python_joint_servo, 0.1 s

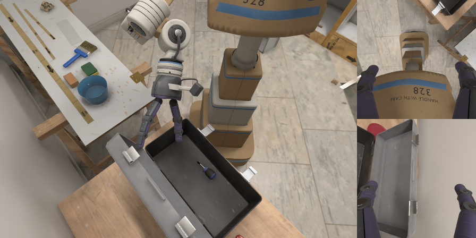R joints 69 32 -29 87 -83 -59 137, 627 -324 410, 82 -6 -56, 46 -50 73, 126, tips 0 -75 146, 0 74 147. L joints 163 -19 -133 65 11 90 -28, 281 -51 564, 0 0 -100, 0 -100 0, 126, tips 0 75 146, 0 -74 147. Torso joints 687. Camera 845 -266 894, -50 -4 -87, -7 100 0
right.servo_j([1.201, 0.558, -0.501, 1.527, -1.450, -1.029, 2.396])
right.gripper.move(0.126)
right.move_thumb(0.000, -0.075, 0.146)
right.move_index(0.000, 0.074, 0.147)
left.servo_j([2.853, -0.332, -2.313, 1.134, 0.200, 1.572, -0.493])
left.gripper.move(0.126)
left.move_thumb(0.000, 0.075, 0.146)
left.move_index(0.000, -0.074, 0.147)
torso.move(0.687)

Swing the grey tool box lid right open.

right.servo_j([1.345, 0.666, -0.750, 1.585, -1.465, -0.873, 2.612])
right.move_thumb(0.000, -0.074, 0.146)
right.move_index(0.000, 0.074, 0.146)
left.servo_j([2.854, -0.331, -2.312, 1.130, 0.200, 1.576, -0.493])
torso.move(0.686)
